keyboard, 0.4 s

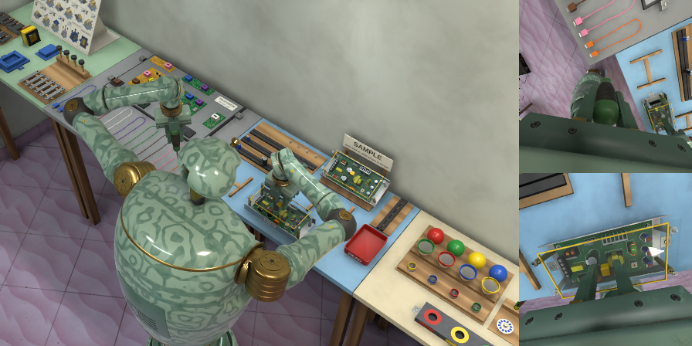R 110 1532 1231, 0 100 1, 77 0 -64, 28. L -243 1345 1349, 0 100 -1, 98 0 21, 29. Base. Camera 1602, 2 75 67, 100 -2 0

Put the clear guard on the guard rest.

R> s1 x19 L> x10
